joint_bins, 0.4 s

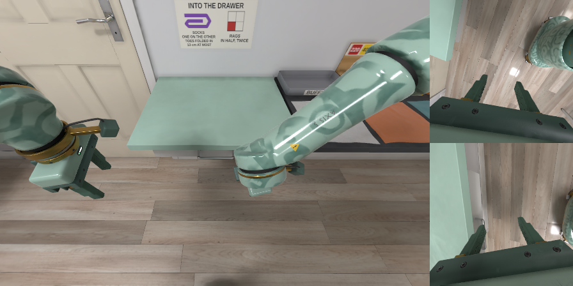R joints 135 12 -132 128 -134 75 -1, 472 -104 777, 42 -14 -90, -90 -21 -39, 70. L joints 116 68 -92 139 -122 109 -45, 408 255 865, 7 -1 -100, -98 -17 -7, 59. Torso joints 164. Base. Head 0 49. Camera 228 0 1192, 66 0 -75, 0 -100 0

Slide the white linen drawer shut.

done
